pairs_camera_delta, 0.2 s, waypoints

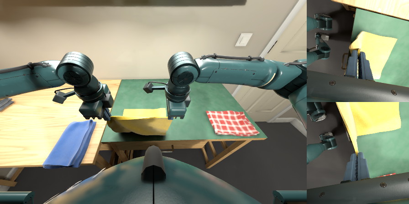R 67 54 404, 0 62 78, 0 -78 62, 2. L -179 56 402, -1 63 77, 0 -77 63, 4. Base. Head 0 45. Camera 1316, 0 -71 -71

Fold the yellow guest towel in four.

R: position x=-2 y=+10 z=+20 rotation rx=-2.0 ry=+0.0 rz=+0.0 grip=-1 | L: position x=-3 y=+11 z=+20 rotation rx=-2.0 ry=+0.0 rz=+0.0 grip=+2 | base forward=+0 left=+0 turn_left=+0.0 | head pan=+0.1 tilt=+0.0
